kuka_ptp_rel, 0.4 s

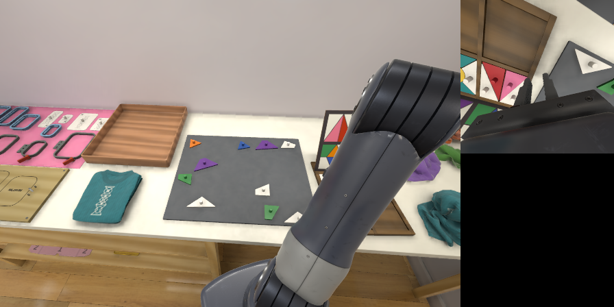R joints 52 33 102 0 45 -73, 300 -308 61, 0 -1 -100, -36 93 -1, 25. Torso joints 464. Base. Camera 17 130 690, 66 -19 -73, -28 -96 0

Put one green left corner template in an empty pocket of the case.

PTP_REL {A1 -11.24, A2 -5.92, A3 11.04, A4 -0.36, A5 -5.18, A6 12.44}
